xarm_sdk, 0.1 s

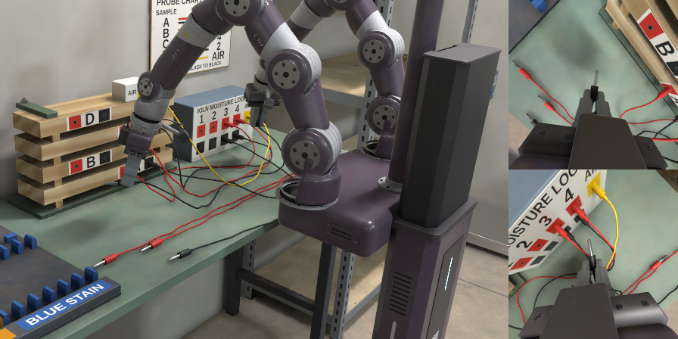R 476 -199 127, 30 -22 -93, -56 -83 1, 12. L 442 330 107, 20 17 -96, 62 -78 -1, 12. Base. Camera -514 1204 651, 53 -76 -37, -80 -60 7
right.set_servo_cartesian([476.3, -199.1, 126.6, 179.4, -21.7, -34.0])
right.set_gripper_position(113)
left.set_servo_cartesian([442.0, 330.0, 107.3, -179.5, -15.4, 38.4])
left.set_gripper_position(112)
base.move(0.0, 0.0, 0.0)

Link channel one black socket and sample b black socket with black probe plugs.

right.set_servo_cartesian([482.5, -163.9, 126.4, 179.9, -21.9, -25.2])
right.set_gripper_position(0)
left.set_servo_cartesian([455.4, 316.6, 112.1, -180.1, -16.4, 29.1])
left.set_gripper_position(0)
base.move(0.2, 0.0, 0.0)
